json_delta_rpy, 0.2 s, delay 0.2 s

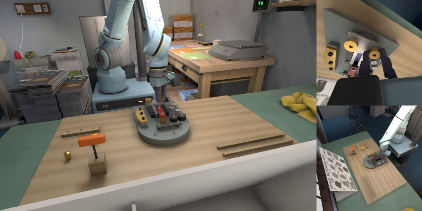R 417 179 76, 0 0 -100, -61 79 0, 22. Camera 1021 46 349, -88 19 -44, 23 97 -4

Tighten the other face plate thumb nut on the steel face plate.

{"arm": {"grip": 0.52}}
